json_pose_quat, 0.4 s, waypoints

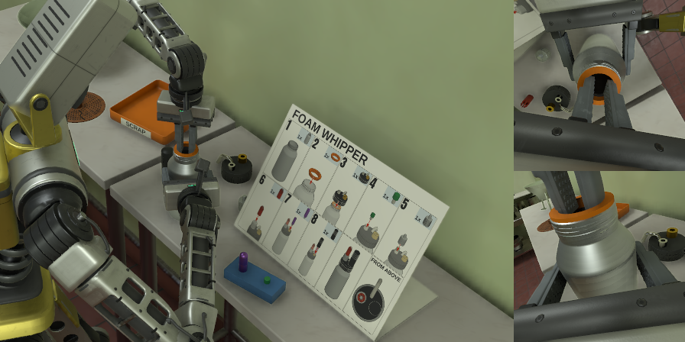R 351 101 107, 13 97 -19, 99 -13 0, 78. L 351 97 180, 0 0 -100, -89 46 0, 14. Base. Camera -15 -1306 1262, 28 74 -62, 95 -31 5
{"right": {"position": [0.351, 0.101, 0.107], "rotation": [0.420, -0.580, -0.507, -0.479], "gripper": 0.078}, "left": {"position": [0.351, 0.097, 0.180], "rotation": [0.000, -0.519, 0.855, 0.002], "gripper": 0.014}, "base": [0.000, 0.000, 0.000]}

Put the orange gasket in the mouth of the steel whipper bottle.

{"right": {"rotation": [0.420, -0.581, -0.506, -0.479], "gripper": 0.068}, "left": {"position": [0.351, 0.097, 0.179], "rotation": [0.000, -0.498, 0.867, 0.002], "gripper": 0.019}}
